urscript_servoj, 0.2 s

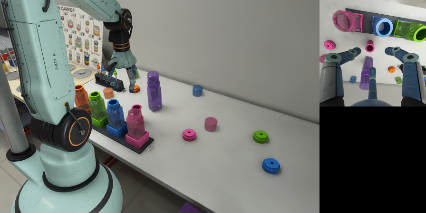R joints -13 -8 128 -1 52 -54, 302 70 213, 0 1 -100, 38 92 1, 65, tips 0 -40 147, 35 21 146, -35 20 147. Torso joints 276. Base. Camera -244 -508 671, 64 49 -59, 58 -81 -5
servoj([-0.2192, -0.1341, 2.2283, -0.0222, 0.9149, -0.9471])
rq_move(139)
set_thumb([0.000, -0.040, 0.147])
set_index([0.035, 0.021, 0.146])
set_middle([-0.035, 0.020, 0.147])
set_torso([0.276])
set_base([0.000, 0.000, 0.0000])

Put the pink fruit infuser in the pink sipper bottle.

servoj([-0.1818, -0.0465, 2.1917, -0.0277, 0.8613, -1.0409])
set_index([0.035, 0.020, 0.146])
set_middle([-0.035, 0.020, 0.146])
